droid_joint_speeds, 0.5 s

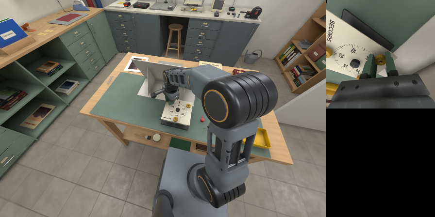R joints -34 20 105 0 54 -102, 422 247 104, 0 0 -100, 68 73 0, 25. Torso joints 474. Camera 9 184 630, 55 14 -83, 25 -97 0

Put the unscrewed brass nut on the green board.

[0.00, -0.03, -0.03, 0.00, 0.07, -0.03, 0.78, 0.000]
